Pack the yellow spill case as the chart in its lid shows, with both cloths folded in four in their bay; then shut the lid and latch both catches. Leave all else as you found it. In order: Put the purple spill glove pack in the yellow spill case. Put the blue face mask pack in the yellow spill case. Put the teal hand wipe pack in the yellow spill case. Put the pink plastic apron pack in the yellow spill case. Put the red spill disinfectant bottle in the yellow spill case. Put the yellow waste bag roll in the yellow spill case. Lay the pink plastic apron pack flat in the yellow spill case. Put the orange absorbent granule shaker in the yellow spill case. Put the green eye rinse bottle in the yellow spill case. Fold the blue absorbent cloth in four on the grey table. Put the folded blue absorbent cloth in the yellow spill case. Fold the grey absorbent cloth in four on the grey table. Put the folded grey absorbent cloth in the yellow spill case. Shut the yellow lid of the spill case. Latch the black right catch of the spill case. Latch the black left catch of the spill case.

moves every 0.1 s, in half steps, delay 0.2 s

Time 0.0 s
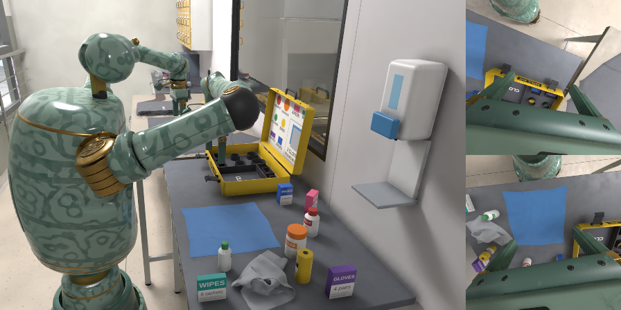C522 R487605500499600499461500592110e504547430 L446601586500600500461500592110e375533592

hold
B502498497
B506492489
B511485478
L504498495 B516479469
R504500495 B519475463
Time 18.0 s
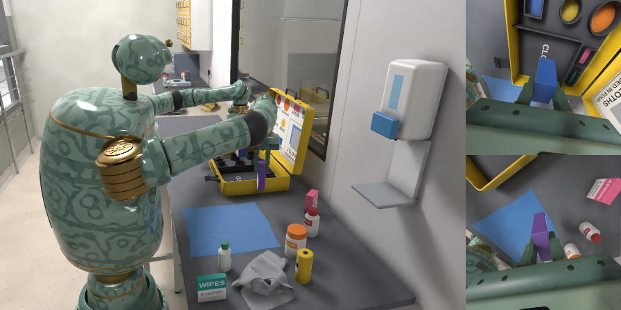C522 R526625520501599486600499499024e511565453 L509624584506596474597500524033e437586606

B504555527
B504557527
B504557528
B504557528
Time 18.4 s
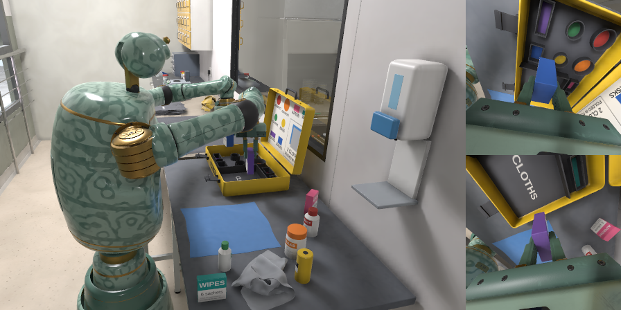C522 R517625551502599486600499507024e508565483 L495624615508596475595500532033e422586630

B503557528
B503555527
B504554526
B504550525
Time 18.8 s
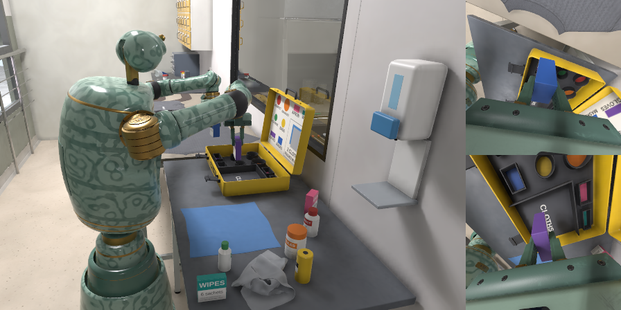C522 R506625581503599486599499514024e501565516 L480624642510596475592500539033e404586655

B503545522
B502541520
B502536518
B502529514
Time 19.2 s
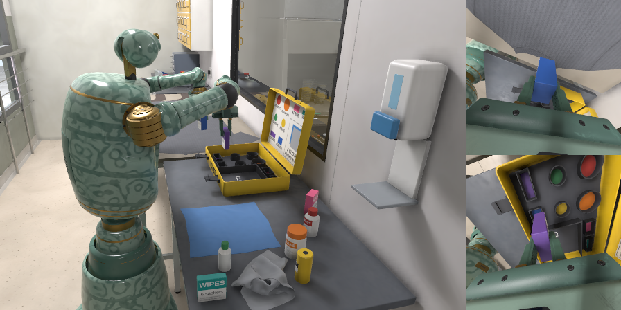C522 R492625612504599486597499523024e493565544 L461624671512596476589500546033e386586675

B502523511
B502515508
B501508504
hold
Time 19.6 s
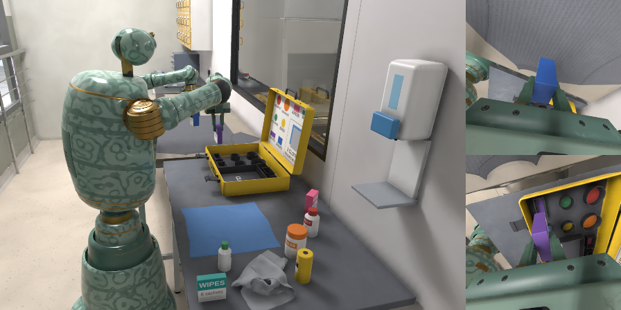C522 R484625626505599486596499526024e487565561 L451624684513596477587500550033e374586687

hold
hold
hold
hold
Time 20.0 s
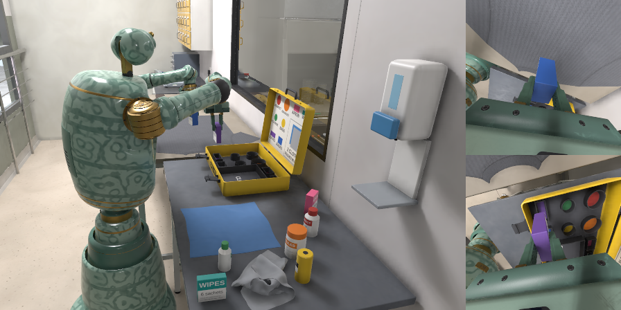C522 R483625628504599487596499527024e486565563 L449624686513596477587500550033e372586689

hold
R500510500
R501524503
R503538503
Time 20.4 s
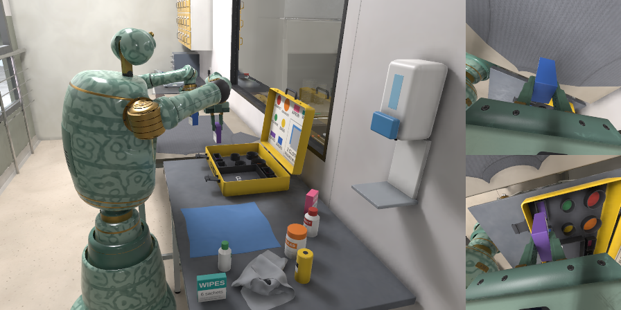C522 R483626628504599487596499527024e486565563 L449624686513596477587500550033e372586689

R502546501500502500500
R500546500
R500544500
R500538500
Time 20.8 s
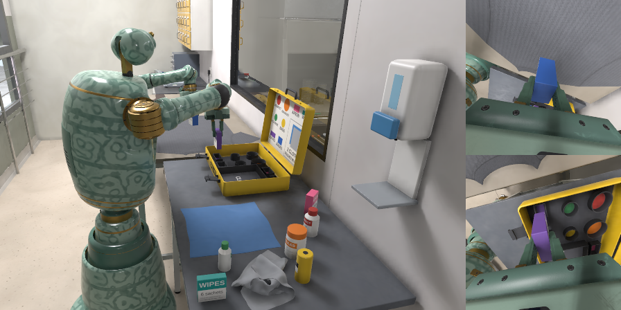C522 R483635629504599486597500526024e486570564 L449624686513596477587500550033e372586689

R500532500
R498522499
R498514499
hold
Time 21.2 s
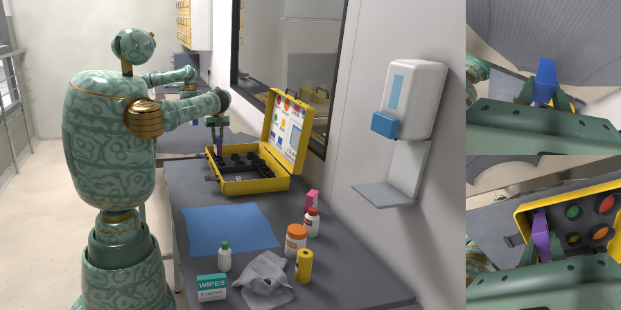C522 R483642629504599487597499526024e486575565 L449624686513596477587500550033e372586689

hold
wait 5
R498500499
R498502499
R498506499
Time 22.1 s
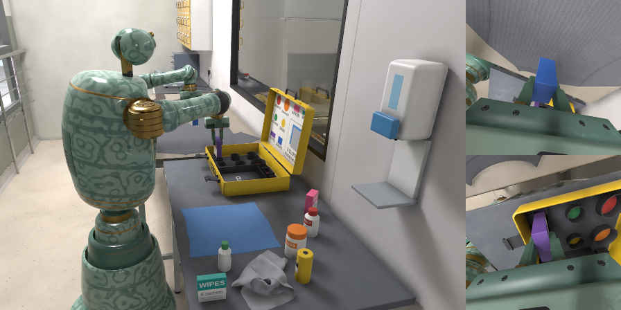C522 R483644629504599487597499526024e486577565 L449624686513596477587500550033e372586689

R500510500
R500514500
R500516500
R500518500
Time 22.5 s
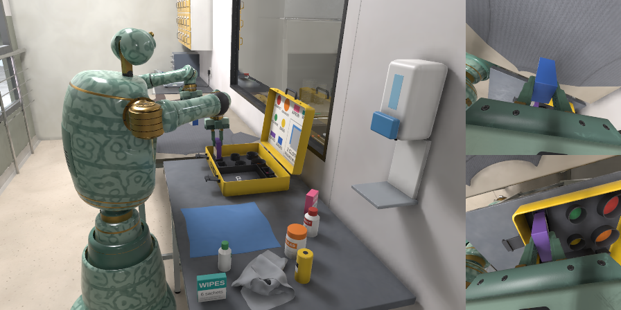C522 R483645629504599487597499526024e486578565 L449624686513596477587500550033e372586689

R499518497
R499516497502500501500
R501512498
R500508500
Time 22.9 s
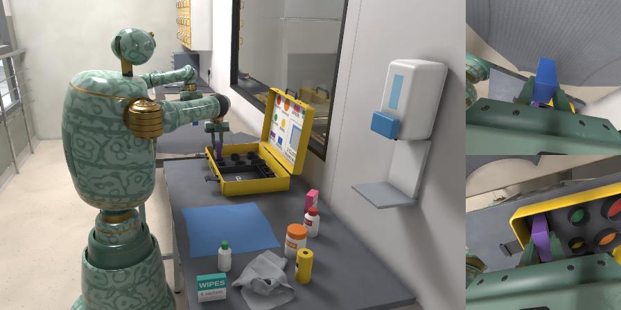C522 R483649629504599487597499526024e486580565 L449624686513596477587500550033e372586689

R500504500
R500504500500498500500
hold
hold
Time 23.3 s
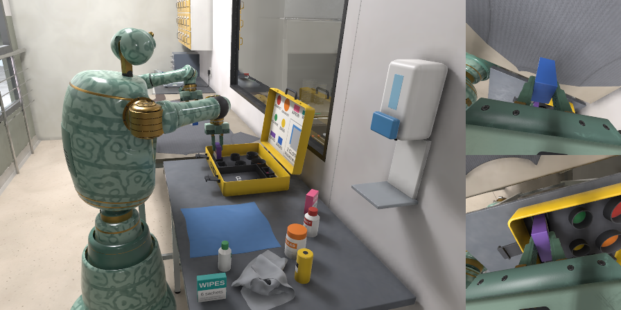C522 R483651629504599487597500526024e486581565 L449624686513596477587500550033e372586689

R501504498500500500519
hold
hold
hold
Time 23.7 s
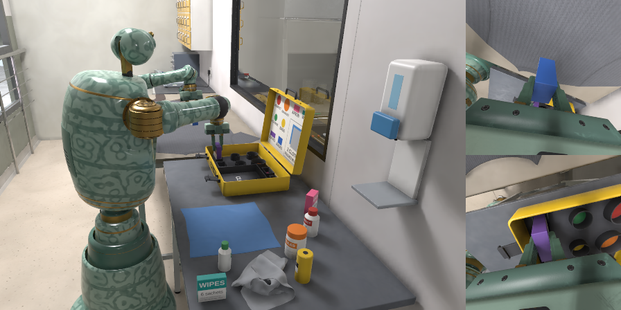C522 R483651629504599487596500527024e485581566 L449624686513596477587500550033e372586689

R498498499
hold
hold
R498492499
R498482499
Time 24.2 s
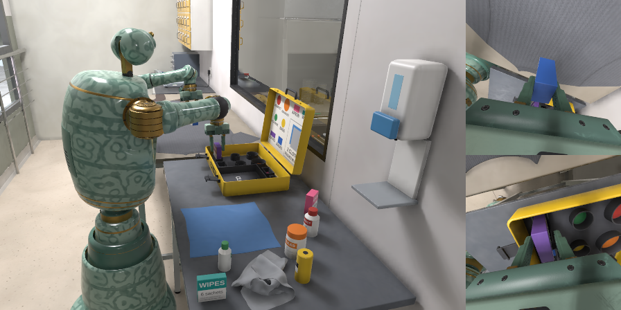C522 R483652629504599487596500527043e485582566 L449624686513596477587500550033e372586689

R499468497
R501456498
R500442500
R498436499
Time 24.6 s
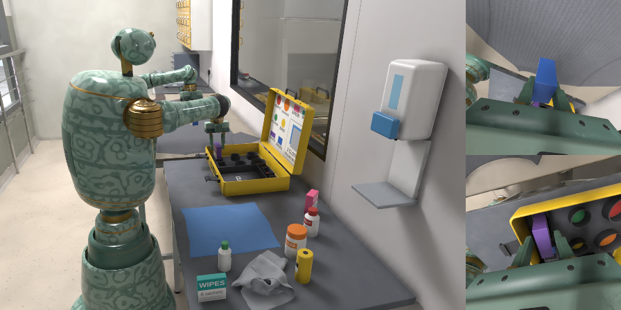C522 R483648629504599487596500527043e486579565 L449624686513596477587500550033e372586689

R498434499
R500436496500498500500
R500448485500492500500
R502464475500486500500
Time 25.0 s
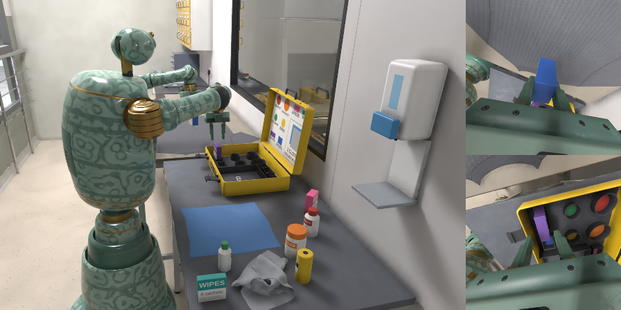C522 R483637629504599487596500527043e486571564 L449624686513596477587500550033e372586689

R505480461501478503500
R507494453500470504500e540492452
R507498447498466504500e538500455 L502498496
R505500446499466502500e535496452 L503498493
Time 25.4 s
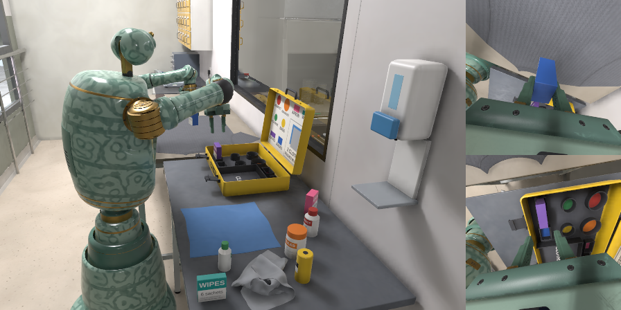C522 R484627624505599488593500537043e491565559 L449624686513596477587500550033e372586689

R505500446499468502500 L509498480500502500500
R506500448499468502500 L515500465500504500500
R506500448498466504500 L522500453500504500500
R507500447498466504500 L526500448500504500500
